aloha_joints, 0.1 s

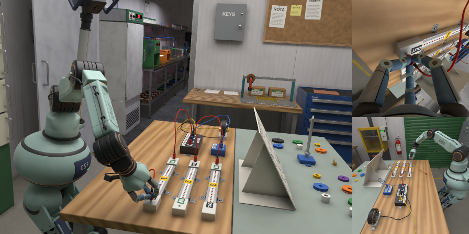R joints 48 56 62 42 79 -127, 484 -348 60, 28 56 -78, 38 68 63, 5, tips 0 -6 145, 11 4 146, -12 4 146. Torso joints 276. Base. Camera 754 -1245 561, -21 95 -25, 97 23 5
[0.842, 0.970, 1.083, 0.739, 1.370, -2.214, 0.03, 0.000, -0.006, 0.145, 0.011, 0.004, 0.146, -0.012, 0.004, 0.146, 0.276, 0.000, 0.000, 0.000]

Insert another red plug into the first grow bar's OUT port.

[0.841, 0.975, 1.083, 0.740, 1.365, -2.216, 0.02, 0.000, -0.002, 0.142, -0.013, -0.002, 0.131, 0.012, -0.002, 0.132, 0.276, 0.000, 0.000, 0.000]
